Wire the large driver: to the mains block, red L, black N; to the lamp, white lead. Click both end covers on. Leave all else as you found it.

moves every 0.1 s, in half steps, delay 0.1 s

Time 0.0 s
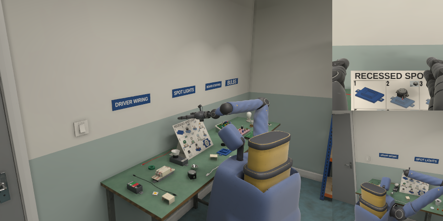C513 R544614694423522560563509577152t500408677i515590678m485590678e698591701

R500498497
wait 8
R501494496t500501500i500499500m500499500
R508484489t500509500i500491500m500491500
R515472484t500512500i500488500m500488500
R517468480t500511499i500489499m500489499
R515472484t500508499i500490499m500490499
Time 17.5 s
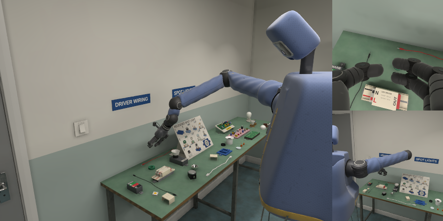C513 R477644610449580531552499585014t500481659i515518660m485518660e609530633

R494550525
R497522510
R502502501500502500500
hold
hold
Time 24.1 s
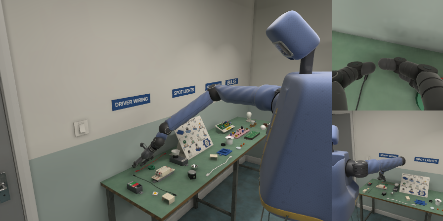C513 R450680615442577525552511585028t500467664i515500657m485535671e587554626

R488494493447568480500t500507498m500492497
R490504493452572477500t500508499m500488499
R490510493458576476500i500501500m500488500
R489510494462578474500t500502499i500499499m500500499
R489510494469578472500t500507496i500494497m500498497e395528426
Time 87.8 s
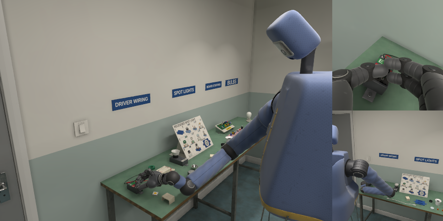C513 R458678555420534549539468586000t500490659i515502659m485509661e607647591

R504508495t500515489i500490494m500484491
R504510495t500515489i500490494
Rt500516489
Rt500516488i500491494m500483490
R504504495t500517488i500490494
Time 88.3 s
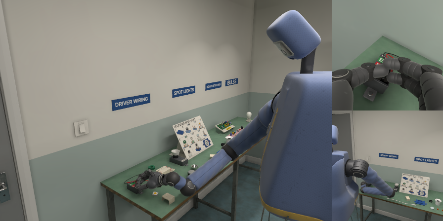C513 R458679555420534549539468586000t500490659i515500658m485509661e607648590

Rm500482490
hold
R504502495t500510491i500497496m500488492
Rt500499497i500509500m500500497
R504500495t500490500i500516502m500508499
R504498495t500489500i500518503m500510500
R502492497t500490501i500516503m500510500e501494508
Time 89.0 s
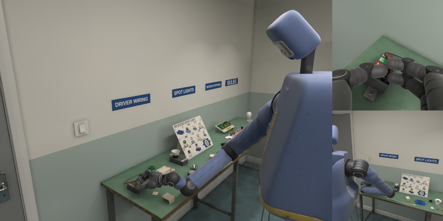C513 R458680555420534549539468586003t500486658i515509658m485513660e607648590

R501484498t500496500i500512502m500504500e499490512
R500466497i500505501e496488512
R496454492t500501500i500499500e491488508
R483464482i500496499e480496497
R472486477e472504484
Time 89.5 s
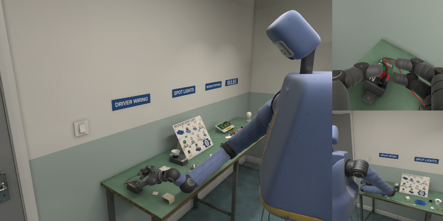C513 R457673554420535549539468586018t500480658i515521660m485519660e605646592

R479506482i500498500
R492514491
R501514496
R502512497m500499500
R502512497
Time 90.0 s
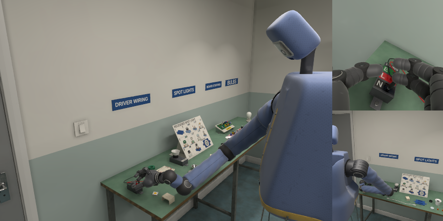C513 R453675551420534549539468586017t500480659i515519660m485520660e601647588

R502512497
R503516500
R503518500m500497500
hold
R504514498m500495500
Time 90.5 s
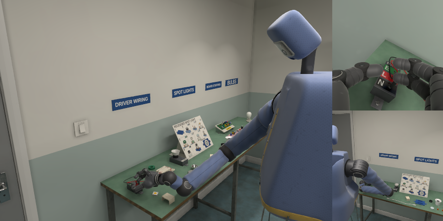C513 R453676551420534549539467586017t500480659i515519660m485521660e602648587

Rm500495499
Rm500494499
hold
Rm500495499
R506498499i500499500m500498500e507494510
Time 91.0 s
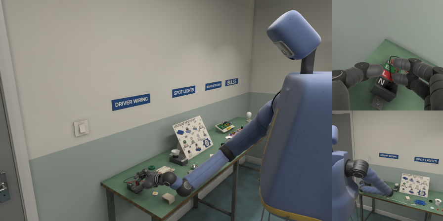C513 R453677551420535549539467586016t500480659i515519660m485519660e602648587

R505476504500498500500t500502499i500498499m500497499e506484519
R502454507502494494500t500501500i500499500m500499500e507476530
R502452507506488482500e514466541
R502460507510484473500e529478534
R503464510512482471500e543494522
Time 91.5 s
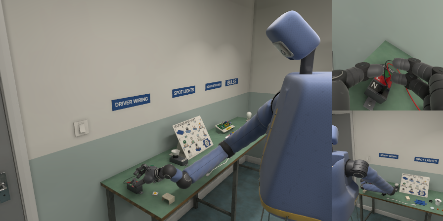C513 R454670553421540546531461587014t500481658i515518660m485518660e602643593

R502470507512480471500e552514507
R502474511513480472500e558536486
R504482515513478472500e558562459
R504486515512478474500
R502486517512478474500
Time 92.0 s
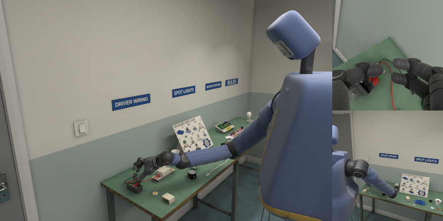C513 R454664557426555539503446584014t500481658i515518660m485518660e612647594

R503490520514476475500
R504494525516474475500
R503496530516472475500
R502496531518472473500
R504496541526464469500
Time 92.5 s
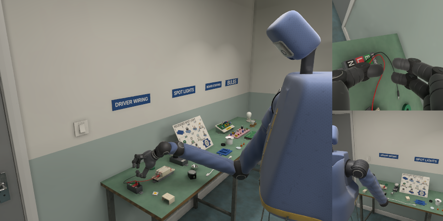C513 R454664563432567530470438573014t500481658i515518660m485518660e616668566

R504494555538450466500e425514416
R506496565549438464500
R506492572556434465500
R505494574556432465500
R503492572554430465500e460444583
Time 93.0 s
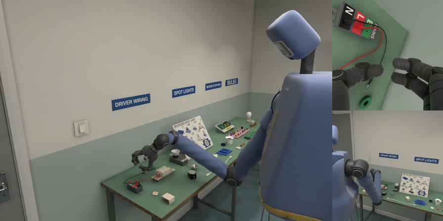C513 R456664580439575526426434516014t500481658i515518660m485518660e602671551

R504494568554430465500e476434602
R507494570553430462500e486426612
R506500559545436464500e486424602
R501504546535442466500e490408613
R499514532527448468500e496394622
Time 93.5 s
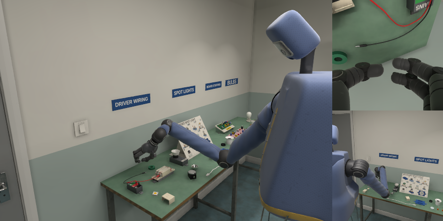C513 R457664597447580527424470442014t500481658i515518660m485518660e596654577

R501518526517452468500e494378621
R502524517507452468500e486374605
R500528513500454467500e476378585
R499530512497454468500e465384564
R499528512494452468500e454388545
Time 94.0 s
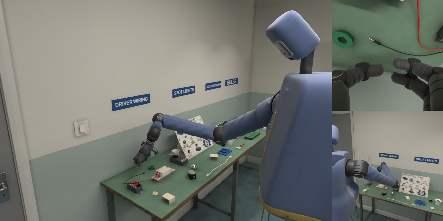C513 R457672603462591517453497412014t500481658i515518660m485518660e593624605

R498528509494452468500e438392529
R498528509494454468500e429396514
R498528509497454468500e414398498
R497526510497454468500e409404482
R498526509497456470500e404414468
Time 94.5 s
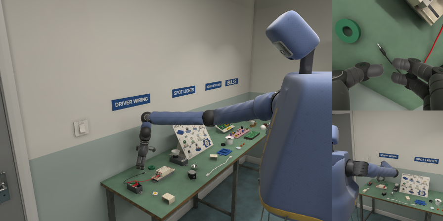C513 R457682607487599502496502400014t500481658i515518660m485518660e577595612

R500516507498468479500e422438467
R500504503500486490500
R503498500
hold
hold
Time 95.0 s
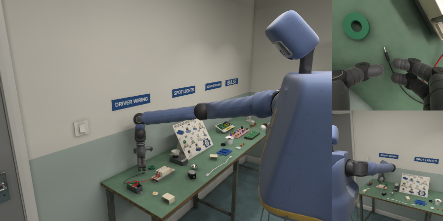C513 R458685609500600500514500401014t500481658i515518660m485518660e564582607

hold
hold
R499496494
hold
R501496496
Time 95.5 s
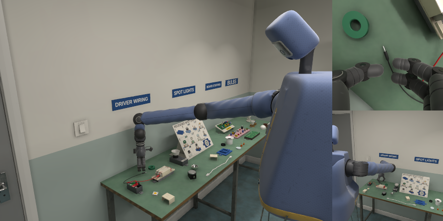C513 R457685608500600500514500401014t500481658i515518660m485518660e563582607

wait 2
R506522499500506500500e494500495
R509544502500512500500e491494496
R506544502e489490494
R503528500e488492493
R502512497e488496493
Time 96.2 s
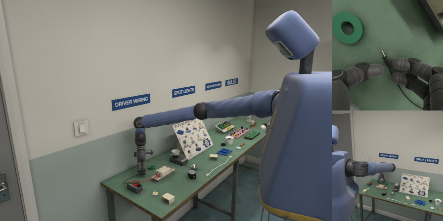C513 R458693609500600500509500400014t500481658i515518660m485518660e563581607

hold
hold
R501500498
hold
Rt500504500i500496500m500497501
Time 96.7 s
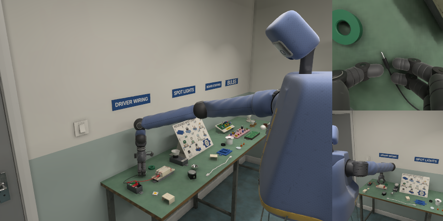C513 R458694609500600500509500400014t500481658i515518660m485517659e562579607

Ri500495500m500496501
Rt500504500i500495500m500496501
Rt500504500i500495500m500496501
Ri500495500m500496501
Rt500504500i500495500m500496501
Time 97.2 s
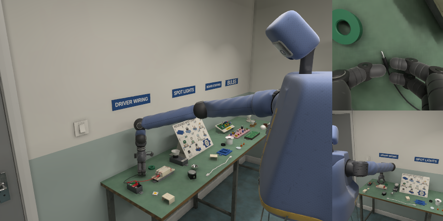C513 R458694609500600500509500400005t500486658i515512660m485513660e562579607

Rt500504500i500495500m500495501
Rt500499500i500500499
Ri500500499m500495500
Rm500495500
Rm500495500
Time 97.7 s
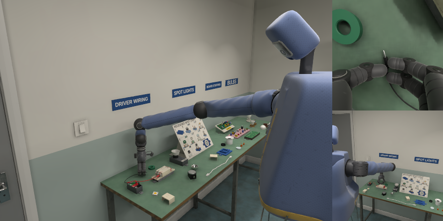C513 R458694609500600500509500400000t500487659i515509660m485508660e562579607

Rt500502499i500499500m500500499
Rt500504498i500497499m500500499
hold
hold
hold
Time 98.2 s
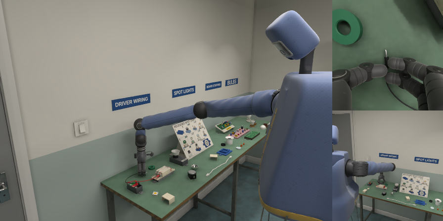C513 R458694609500600500509500400000t500488658i515509660m485506659e562579607

R507468488e492474504
R511438478500498497500t500503499m500499500e494438511
R513414472496494495500t500504498m500498499e488412509
R515408466493490492500i500496498e482402501
R522414454490486490500t500505498m500497499e476400495
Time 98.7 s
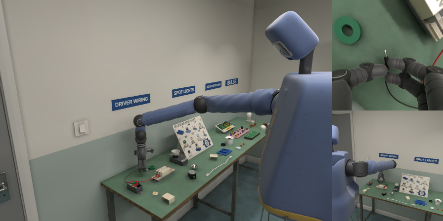C513 R460685605501600499511499401000t500488658i515509660m485506659e562568610

R531432438488484489500t500505497i500495498e479408492
R538458423488486489500m500497499e480418487
R540484417490488490500t500506496i500494497m500497498e482446487
R538510419490486490500t500507496m500497498e482490487
R536534429490486490500i500493497m500496498e481524488
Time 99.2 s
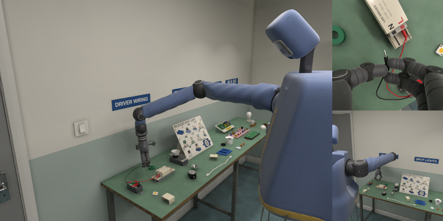C513 R468671589510599491523489403000t500489658i515509660m485504659e560544609

R524544451490490493500e482532487
R513544472
R506524489
R504508495t500505497i500495497m500498499
Rt500503498i500496498m500500501
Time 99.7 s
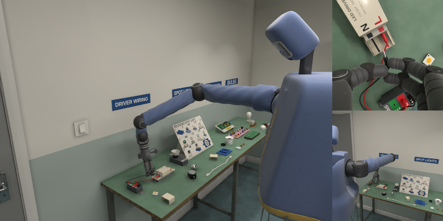C513 R474681578516598487529483406000t500489658i515509660m485503659e558550607

hold
hold
Rm500499499
R501496498
R503496500
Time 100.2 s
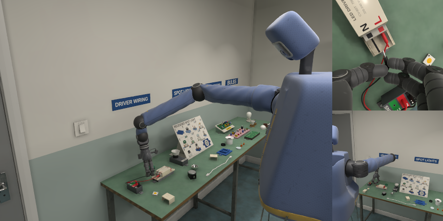C513 R474681578516598487529482406000t500489659i515509660m485504660e558550607

hold
hold
hold
R506506502499490502500
R511514506496480502500
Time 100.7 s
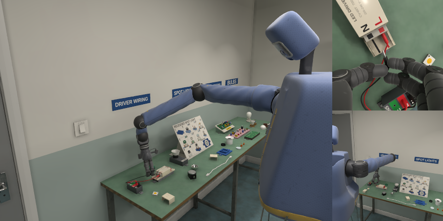C513 R474681578516598487530482406000t500489659i515509660m485504659e558550607

R514520508495474504500
R513518510496474505500
R514516508498478503500t500504498
R512510507499486502500
R510504507
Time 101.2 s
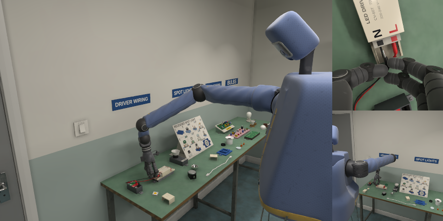C513 R477687581516598486549480415000t500489659i515509660m485504659e559551609

R508500506500498500500
R510500507
R508500506t500504498i500495498m500498499
Rt500505497
Ri500494497m500497498
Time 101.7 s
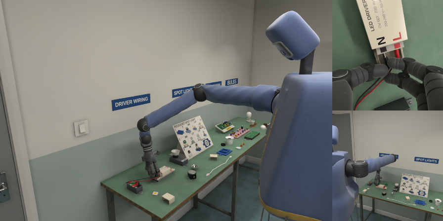C513 R479687583516598486551480416000t500490658i515509660m485504659e560551610

Rt500506496i500493497
Rt500507496m500496498
hold
Rt500508495i500491496m500495497
R506498502t500514491i500487493m500491495
R508498503t500516489i500484491m500489493
R510498507
R511498508t500514490i500485492m500492495
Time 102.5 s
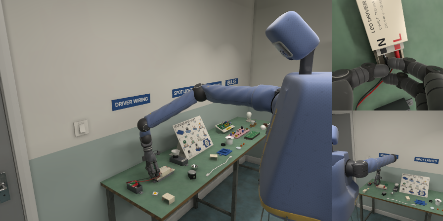C513 R479687583516598486551480416000t500491658i515509660m485501658e561551610

R510498507t500512492i500487493m500494496
Rt500510494i500489495m500496498
Rt500507495i500491496m500498498
Rt500505497i500493498m500499500
Rt500503498i500494498m500501500
